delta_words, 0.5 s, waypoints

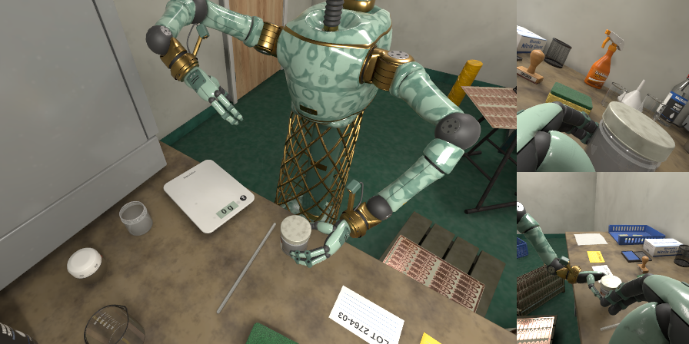R -67 356 550, 58 78 22, 32 3 -95, 77, tips 13 -5 104, 18 84 105, 3 84 105. L 74 545 314, -95 26 19, 20 0 98, 52, tips 13 -7 104, 17 -72 105, 3 -72 105. Camera 607, -1 72 69, 100 2 0

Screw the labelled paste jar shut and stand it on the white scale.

R right 7 down 46 near 48 tipnear 19 ccw 22 tipleft 20 open 1t500500500i500500500m500500500 L left 85 up 7 away 116 cw 21 close 14t503466492i500522497m501513498
